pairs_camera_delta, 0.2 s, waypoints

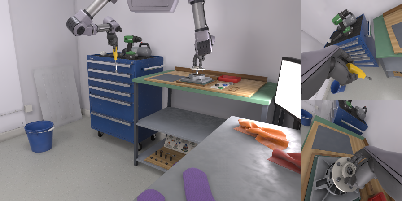R 360 -264 1825, -2 96 28, -35 -27 90, 45, tips 14 18 124, 23 78 125, 5 78 125, -12 43 56, -28 40 51. L -275 -389 1832, -1 96 29, -4 28 -96, 20, tips 15 -28 124, 22 -63 125, 5 -63 125, -12 -43 56, -28 -40 50. Base. Camera 1243, 1 -96 -29

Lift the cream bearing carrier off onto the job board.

R: position x=+80 y=-9 z=-34 rotation rx=+0.0 ry=+0.0 rz=+0.1 grip=-14 thumb thumb_x=+4 thumb_y=+39 thumb_z=-14 index index_x=-2 index_y=-22 index_z=-5 middle middle_x=+0 middle_y=-22 middle_z=-7 ring ring_x=+0 ring_y=+0 ring_z=+0 little little_x=+0 little_y=+0 little_z=+0 | L: position x=+0 y=-1 z=-1 rotation rx=+0.2 ry=-0.1 rz=+0.0 grip=-15 thumb thumb_x=+6 thumb_y=-38 thumb_z=-17 index index_x=-2 index_y=+24 index_z=-10 middle middle_x=+0 middle_y=+15 middle_z=-7 ring ring_x=+0 ring_y=+0 ring_z=+0 little little_x=+0 little_y=+0 little_z=+0 | base forward=+0 left=+0 turn_left=+0.0
